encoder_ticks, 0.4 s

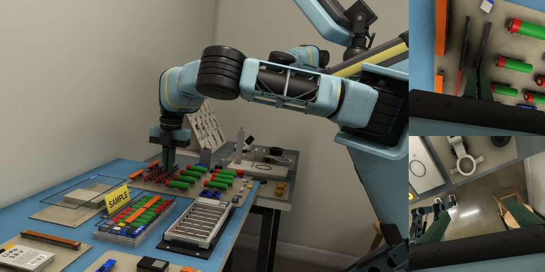R joints 133 -4 76 115 72 98 67, 305 -546 205, 0 0 -100, 0 -100 0, 110. L joints 131 29 -114 81 -77 73 -33, 591 183 32, 0 0 -100, -99 -14 0, 4. Torso joints 354. Base. Camera 80 1151 341, 38 -91 -18, -91 -40 9
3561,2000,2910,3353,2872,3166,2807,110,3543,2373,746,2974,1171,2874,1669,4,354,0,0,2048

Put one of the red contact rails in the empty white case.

3562,2000,2909,3354,2872,3166,2806,110,3557,2381,752,2984,1177,2888,1671,0,354,0,0,2048
